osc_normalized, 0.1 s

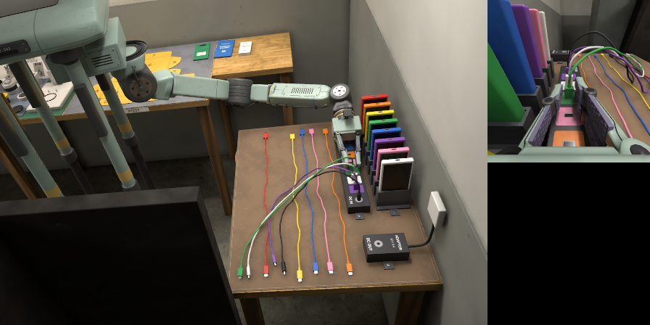R 794 -380 818, -24 -93 -28, -97 25 0, 21. Base. Camera 403 -1226 1665, 7 75 -66, 97 -22 -15

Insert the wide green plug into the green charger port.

[0.000, 0.000, 0.000, 0.000, 0.000, 0.000, 0.50, 0.000, 0.000, 0.000]
